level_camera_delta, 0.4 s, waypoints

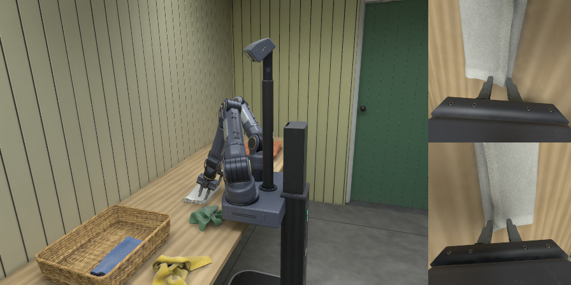R -32 771 1776, -33 94 12, -87 -35 34, 30. L -102 770 1593, -32 94 13, 87 35 -34, 30. Base. Camera 1612, -1 28 96, 100 5 0

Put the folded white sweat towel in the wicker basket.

R516475494493501482508 L513476496493501482508 B500500500
